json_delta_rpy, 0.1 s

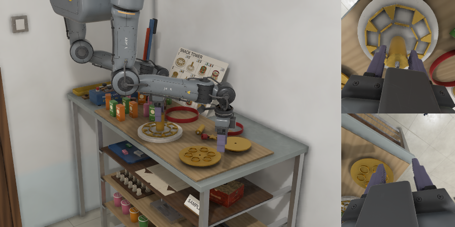R 332 -398 157, 0 0 -100, -74 -67 0, 57. L 367 86 96, 0 0 -100, 70 72 0, 49. Base. Camera -731 -1584 935, 53 76 -38, 82 -57 1

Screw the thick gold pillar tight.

{"left": {"position": {"x": -0.2, "y": -0.8, "z": 0.0}, "rotation": {"roll": -0.3, "pitch": 0.2, "yaw": 10.4}, "grip": 0.46}}
